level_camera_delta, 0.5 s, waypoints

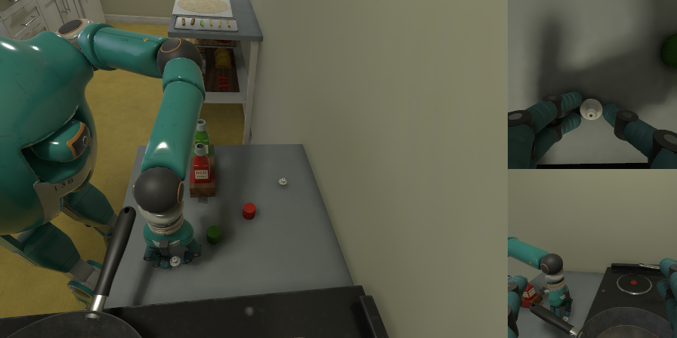R -305 243 25, 91 7 42, 42 6 -91, 126, tips 0 -75 146, 12 74 147, -12 74 147. L -118 573 273, -1 100 1, 100 1 4, 20, tips 0 19 146, 12 -19 147, -12 -19 147. Base. Camera 594, 6 72 70, 100 -9 0

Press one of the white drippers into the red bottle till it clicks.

L500500500500500500485t500493498i500508498m500507499
